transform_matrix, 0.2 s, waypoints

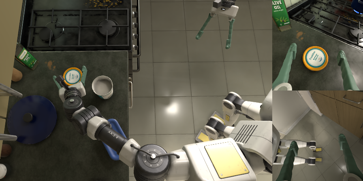R 471 -34 132, -31 69 -66, 94 13 -30, 124. L 887 480 61, 71 -41 -57, -50 -87 1, 124. Camera 437 559 1030, 17 -21 -96, -77 -63 1
right matrix: 0.121 0.944 -0.307 0.471 0.712 0.132 0.689 -0.034 0.691 -0.302 -0.657 0.132; gripper: 0.124
left matrix: 0.497 -0.501 0.708 0.887 -0.283 -0.865 -0.414 0.480 0.821 0.006 -0.571 0.061; gripper: 0.124

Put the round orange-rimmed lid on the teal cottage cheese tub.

right matrix: 0.122 0.943 -0.309 0.471 0.713 0.133 0.688 -0.034 0.690 -0.304 -0.657 0.131
left matrix: 0.504 -0.494 0.709 0.894 -0.285 -0.869 -0.403 0.477 0.815 0.001 -0.579 0.037
